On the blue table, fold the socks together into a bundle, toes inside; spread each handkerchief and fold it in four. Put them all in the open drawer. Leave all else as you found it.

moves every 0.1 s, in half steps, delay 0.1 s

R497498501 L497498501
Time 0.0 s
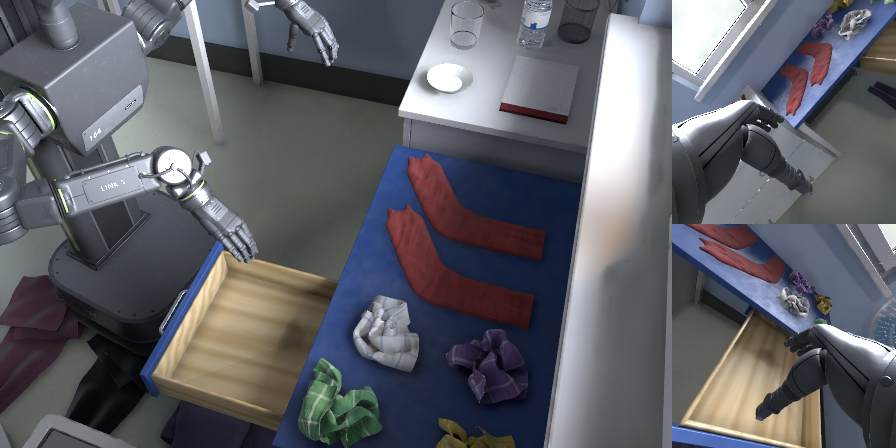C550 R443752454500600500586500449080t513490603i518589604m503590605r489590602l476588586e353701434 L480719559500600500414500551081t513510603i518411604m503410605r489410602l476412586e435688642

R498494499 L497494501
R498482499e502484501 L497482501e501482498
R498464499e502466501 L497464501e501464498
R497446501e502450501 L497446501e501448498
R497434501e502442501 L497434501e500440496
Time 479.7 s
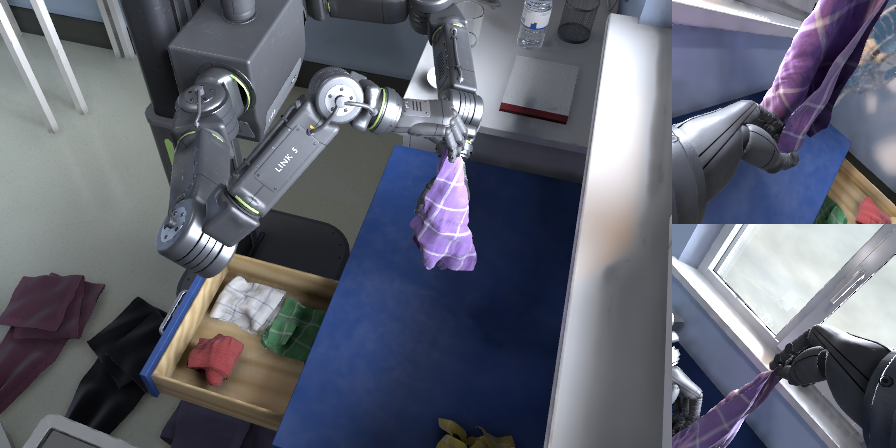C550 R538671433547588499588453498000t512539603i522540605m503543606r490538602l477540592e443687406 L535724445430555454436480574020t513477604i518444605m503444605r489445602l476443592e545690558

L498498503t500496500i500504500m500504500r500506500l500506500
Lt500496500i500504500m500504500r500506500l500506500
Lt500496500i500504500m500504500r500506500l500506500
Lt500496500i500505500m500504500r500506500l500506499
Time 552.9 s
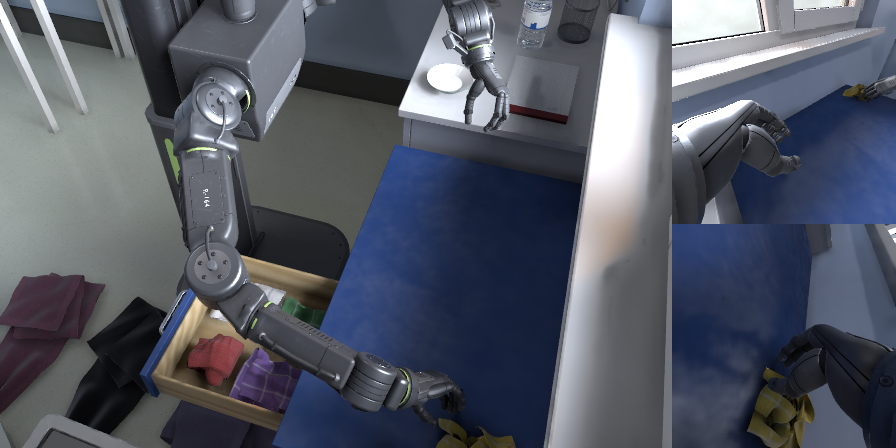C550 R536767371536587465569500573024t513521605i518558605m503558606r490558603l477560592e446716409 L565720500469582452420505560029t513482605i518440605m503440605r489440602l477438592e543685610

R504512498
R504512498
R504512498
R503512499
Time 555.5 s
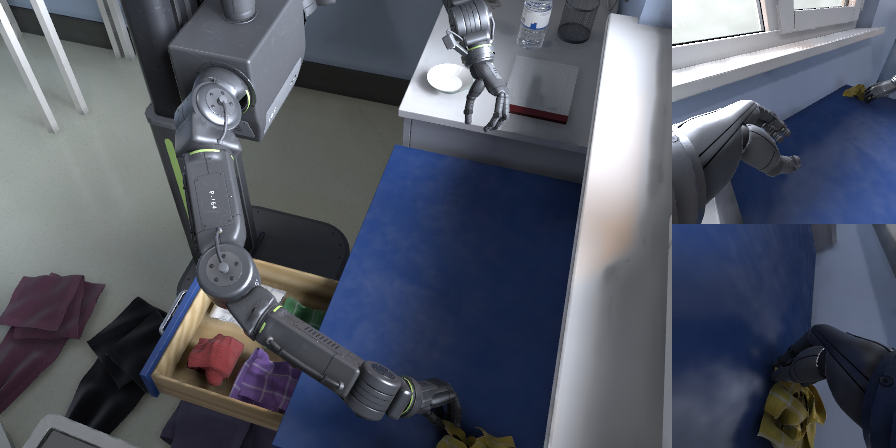C550 R538772370537586465569500573000t512533606i518542606m503542607r490539602l476540592e450719410 L565720500469582452420505560029t513482605i518440605m503440605r489440602l477438592e543685610

Rt502517495m501492496
Rt501516495
hold
Rt502517494i498491496
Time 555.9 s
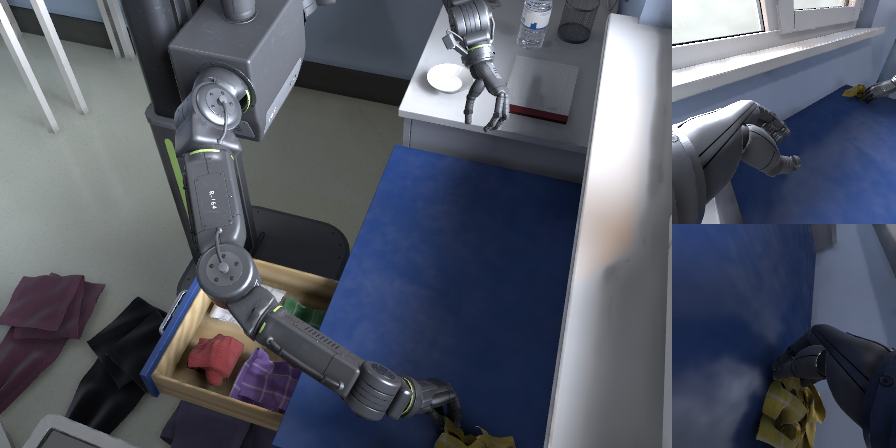C550 R538772370537586465569500573000t512536605i518542605m502541607r490539602l477540592e450719410 L565720500469582452420505560029t513482605i518440605m503440605r489440602l477438592e543685610

hold
R498492503t502517494i499490496
R497482505t502517494e497486493
R493470507502500501500t502518494
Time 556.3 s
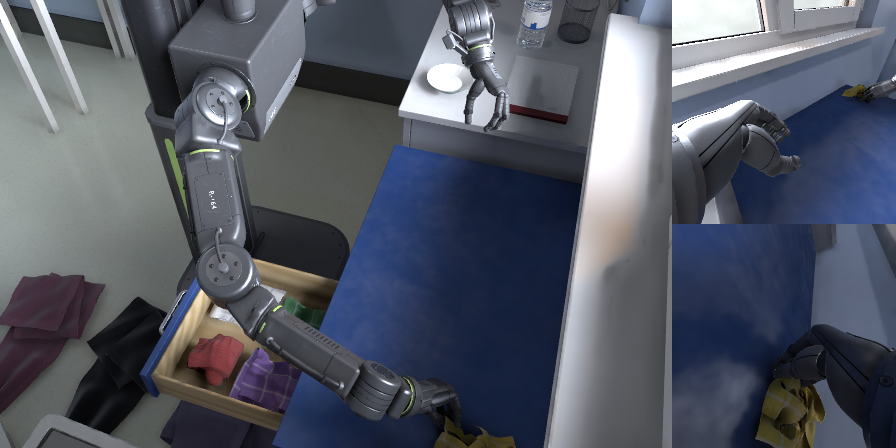C550 R538772370536586465569500573000t512537605i519542606m502541607r490539602l477540592e450718410 L565720500469582452420505560029t513482605i518440605m503440605r489440602l477438592e543685610

R491458511503500502500t502518493i497490496
R491452511506502501500m502493496
R492450514510504504500t502519493
R493454512511504505500i497489496m501492496
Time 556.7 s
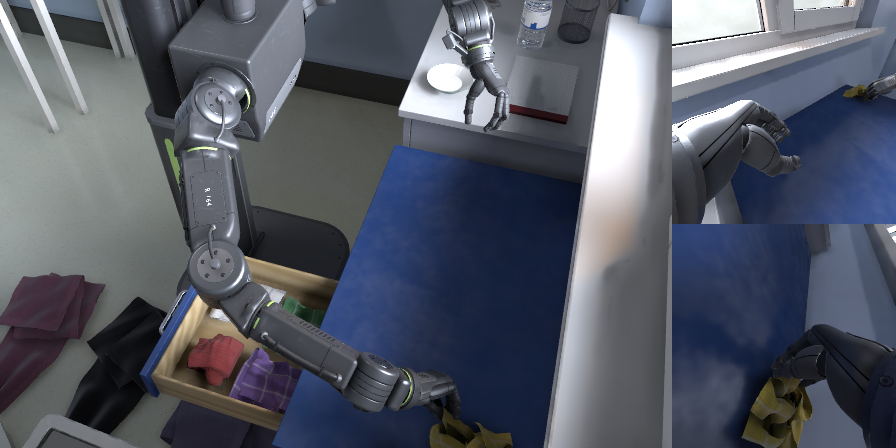C550 R537766371535587467569499572000t512537605i519541605m503541607r490539602l477540592e447715409 L565720500469582452420505560029t513482605i518440605m503440605r489440602l477438592e543685610

R495462511511504505500t502520492
R496474507508504502500i498488495
Rt504521492
R498494503
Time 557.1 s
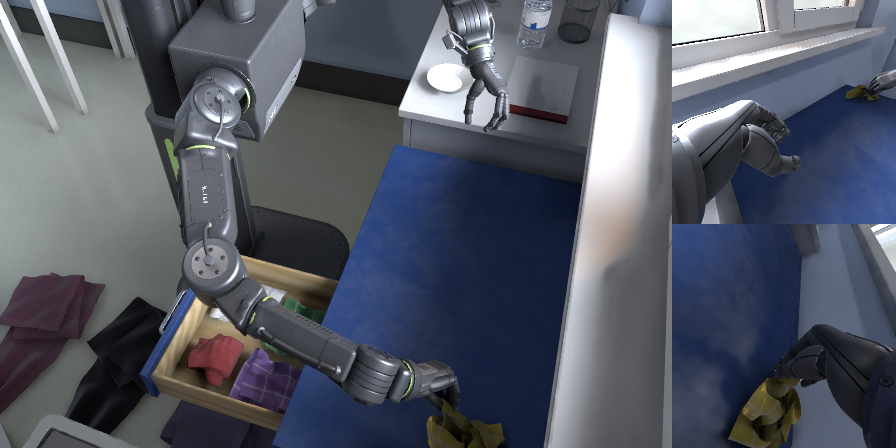C550 R536760373533590471571497570000t510537605i514543605m502541607r490539602l477540592e446712408 L565720500469582452420505560029t513482605i518440605m503440605r489440602l477438592e543685610

hold
Rt504522491i502486494m502492495
Rt504523491
R499492502502500501500
R498474503506504501500t504523490 L497498501499500502500
R499450506511510502500t504524490 L494496499496500502500
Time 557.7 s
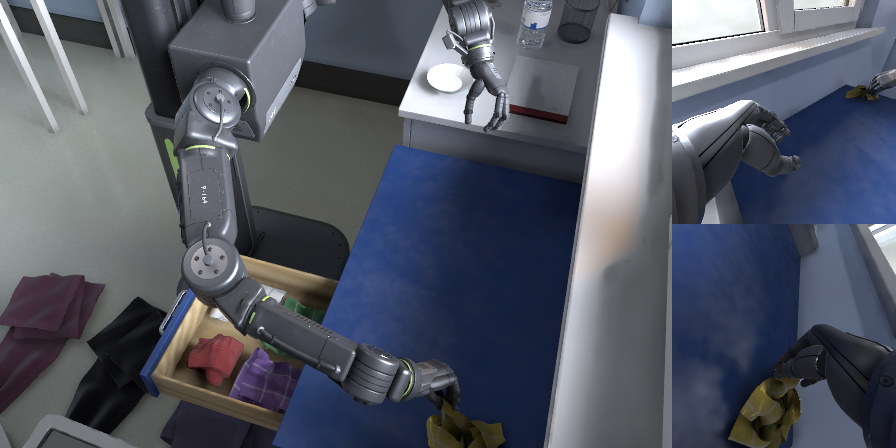C550 R536760373532590472571496570000t511537605i516543606m501541607r490539602l477540592e446712408 L565720500469582452420505560029t513482605i518440605m503440605r489440602l477438592e543685610

R498422511517516503500i500485493 L491496495495500504500
R497402517524518503500m503491495 L491494492494500506500
R496390521527520502500 L489494491494500506500
R494386525528520503500t504523489 L488494488494500506500
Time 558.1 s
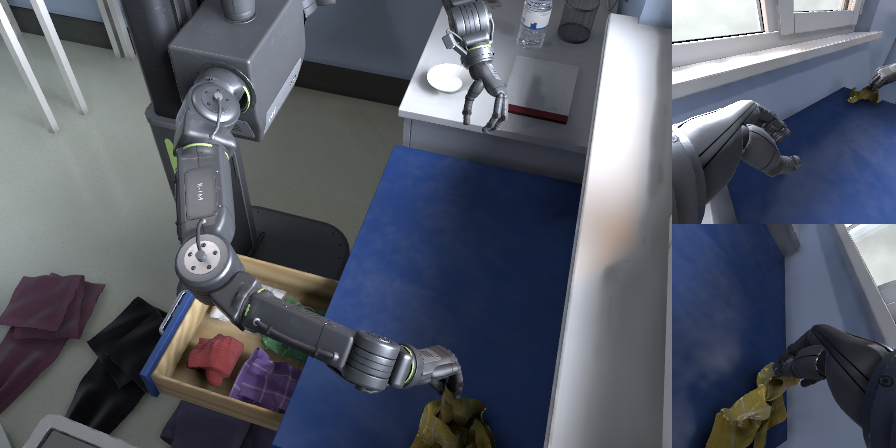C550 R535748374529593478577491563000t512539605i518543606m502541607r490539602l477540592e445709407 L564719499467580450420505560029t513482605i518440605m503440605r489440602l477438592e543685609

R497386528527520502500 L487492487493502507500
R496388533527520502500 L486492484493502507500
R498390538526520500500t503523490e489464495 L486492484493502507500
R498392546527520498500e485470498 L485494482493500507500
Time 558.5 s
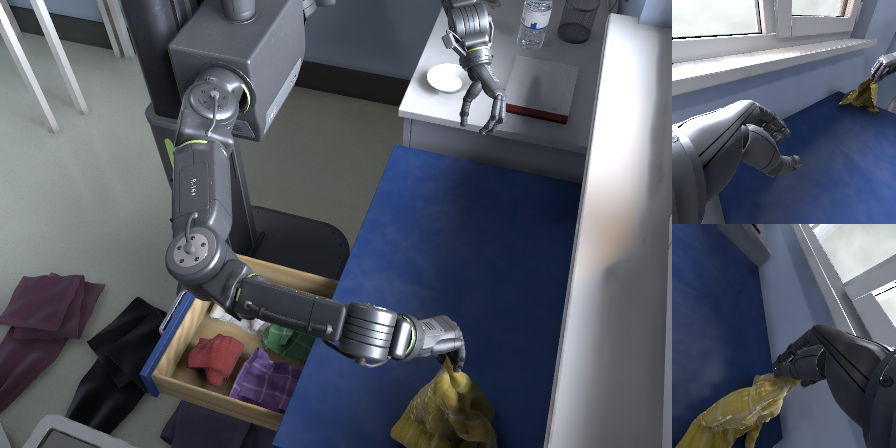C550 R535729379526596490584483552000t512539605i518543606m504542607r490539602l477540592e443703406 L562718496463577447421504561029t513482605i518440605m503440605r489440602l477438592e543686608

R496396552526520495500e484470495 L484494481490500508500
R497400559528518493500 L483492478490502508500
R498404564526516492500 L481492477490502508500
R500408568526516492500 L481492477490502508500
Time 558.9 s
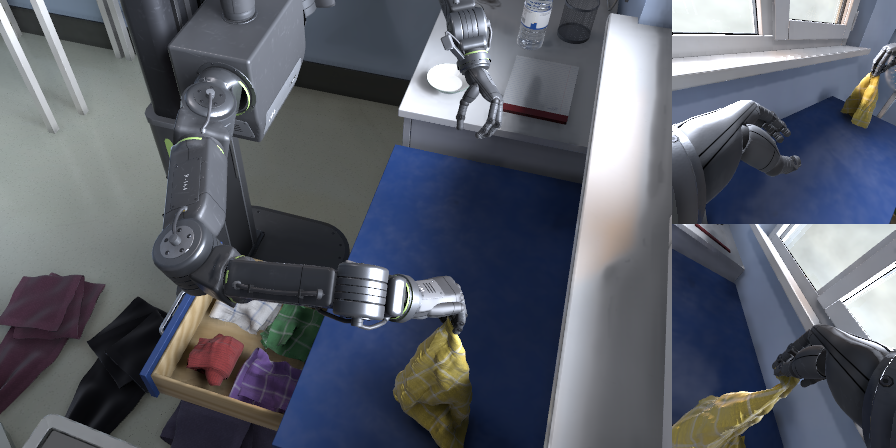C550 R535713388527596501588474539000t513539605i518543606m504542607r490539602l477540592e440698406 L560717493459572444421503561029t513482605i518440605m503440605r489440602l477438592e544687606

R500410573524516491500 L481492477489500510500
R501414575523514493500 L482492475489502510500
R501414578523514493500 L481492474490502508500
R503416579523512493500 L481494474490502508500
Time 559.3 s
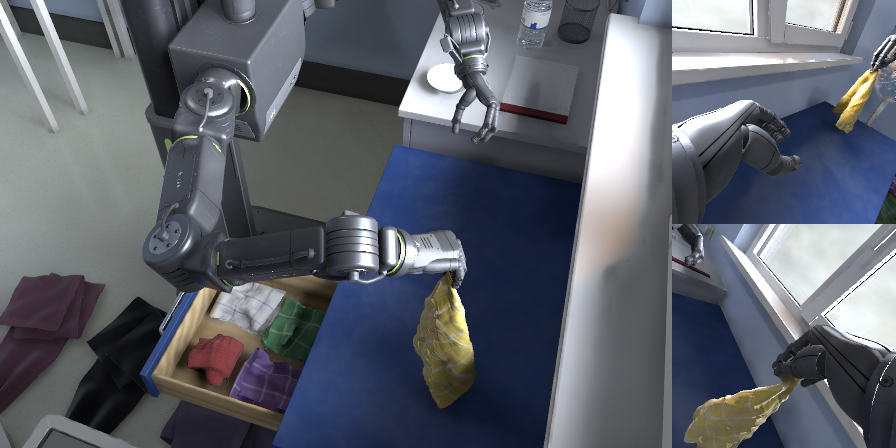C550 R535698400532594511590466527000t513539605i519543606m504542607r490539602l477540592e437696405 L557716488455567441421502562029t513482605i518440605m503440605r489440602l477438592e545688604

R504418582523512493500 L481494477490502508500e505500480
R504422585520512494500 L481494477492502509500e505502480
R505424588519512495500 L480492479493502507500
R504426589518510494500 L480492479493500507500
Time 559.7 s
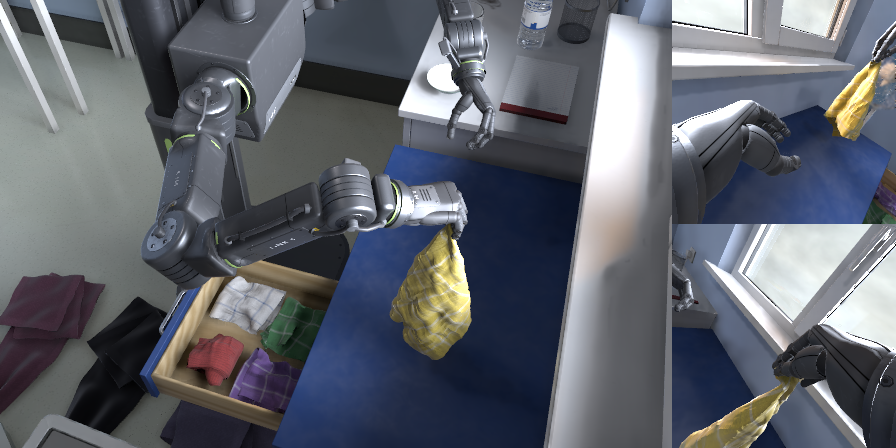C550 R536685413536591520590461516000t513539605i519543606m504542607r490539602l477540592e437694405 L554715484451562438422501563029t513482605i518440605m503440605r489440602l477438592e546689601

R504430592518510494500 L481492477493500507500
R505436588515508495500 L481494477493502507500
R505448576512506496500 L484494483494502506500
R504462559509504496500 L488496488
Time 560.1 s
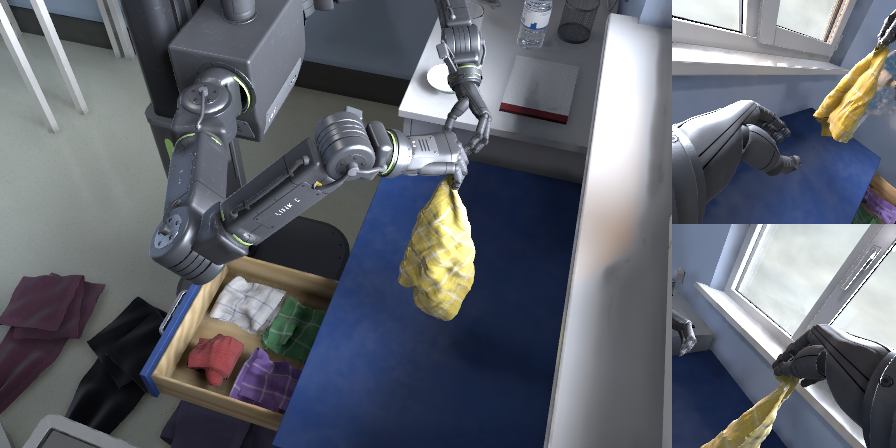C550 R538674427540588526590457507000t513539605i519543606m504542607r490539602l477540592e440691406 L551714479448557437422500563029t513482605i518440605m503440605r489440602l477438592e547690598

R501478536 L493496496496500502500
hold
L497498501
hold
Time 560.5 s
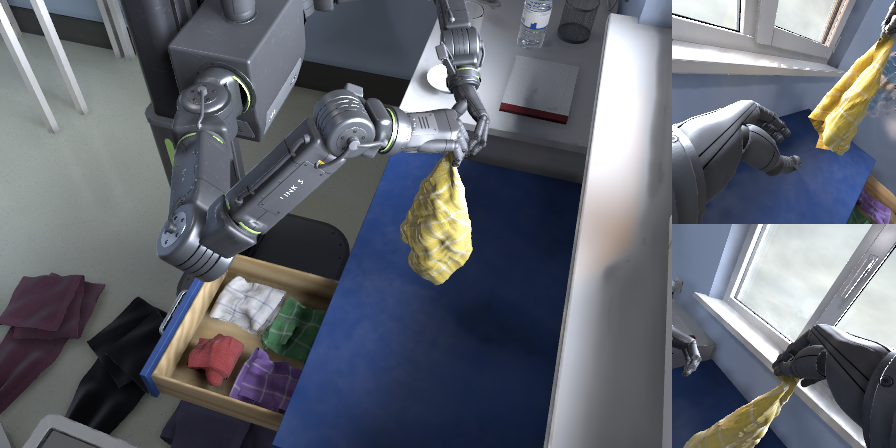C550 R538670433541587528590456504000t513539605i519543606m504542607r490539602l477540592e443690406 L550713478447556436423500563029t513482605i518440605m503440605r489440602l477438592e547690596

hold
hold
hold
hold
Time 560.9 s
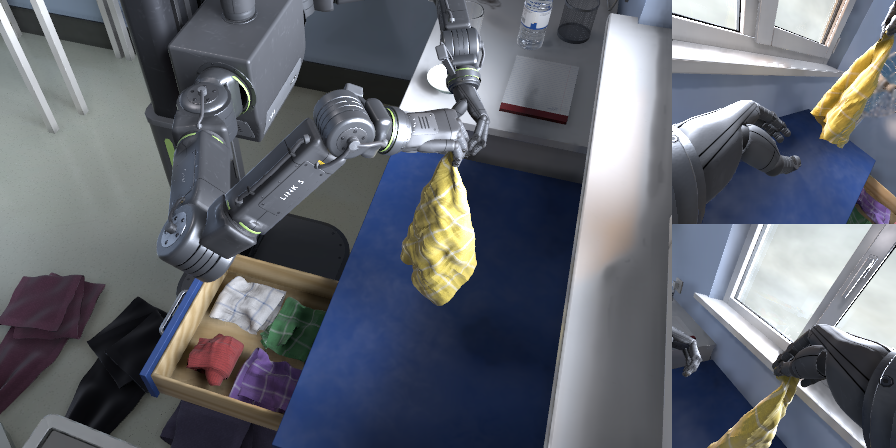C550 R538670433541587528590456504000t513539605i519543606m504542607r490539602l477540592e443690406 L550713478447555436423500563029t513482605i518440605m503440605r489440602l477438592e547690596

hold
hold
hold
hold
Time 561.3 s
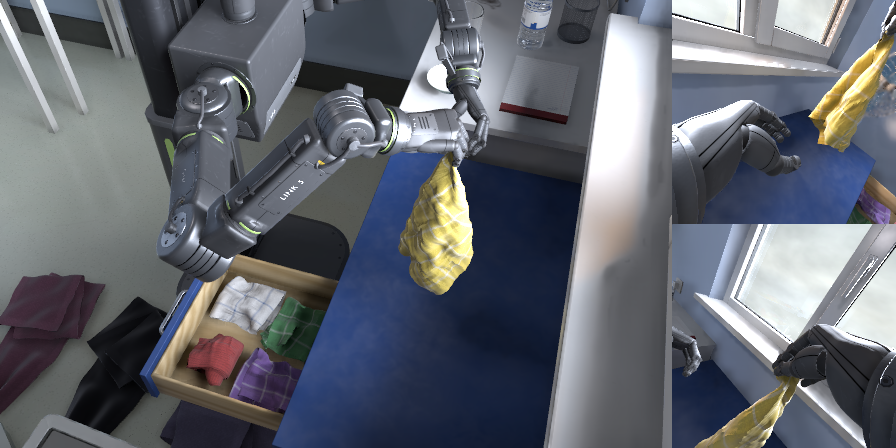C550 R538670433541587528590456505000t513539605i519543606m504542607r490539602l477540592e443690406 L550713478447555436423500563029t513482605i518440605m503440605r489440602l477438592e547690596

hold
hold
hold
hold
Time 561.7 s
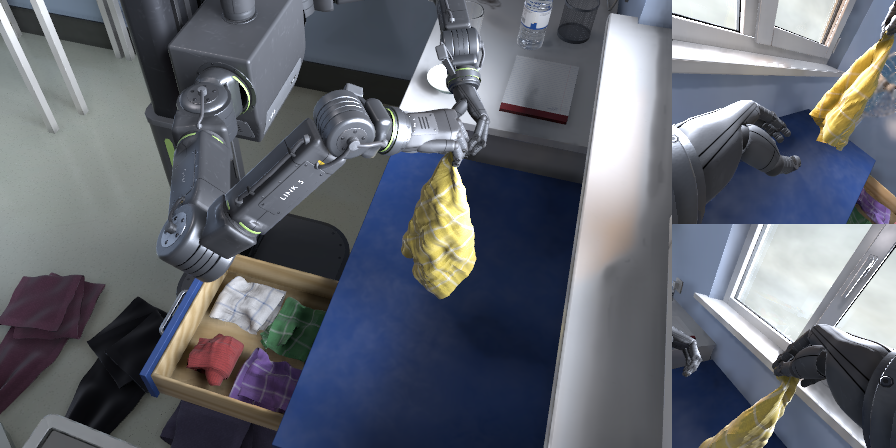C550 R538670433541587528590456505000t513539605i519543606m504542607r490539602l477540592e443690406 L550713478447555436423500563029t513482605i518440605m503440605r489440602l477438592e547690596

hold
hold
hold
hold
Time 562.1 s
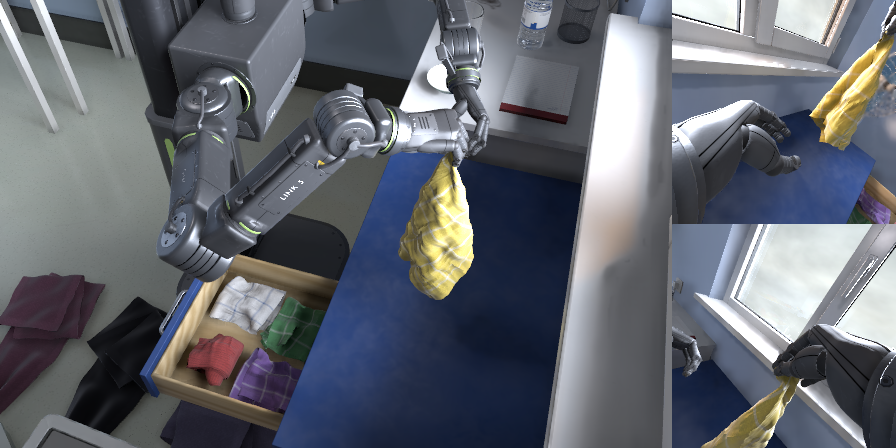C550 R538670433541587528590456505000t513539605i519543606m504542607r490539602l477540592e443690406 L550713478447555436423500563029t513482605i518440605m503440605r489440602l477438592e547690596

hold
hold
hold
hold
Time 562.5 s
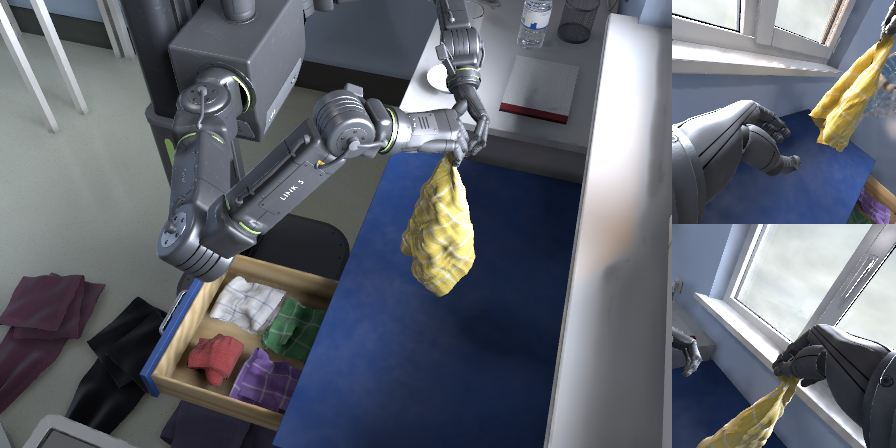C550 R538670433541587528590456505000t513539605i519543606m504542607r490539602l477540592e443690406 L550713478447555436423500563029t513482605i518440605m503440605r489440602l477438592e547690596

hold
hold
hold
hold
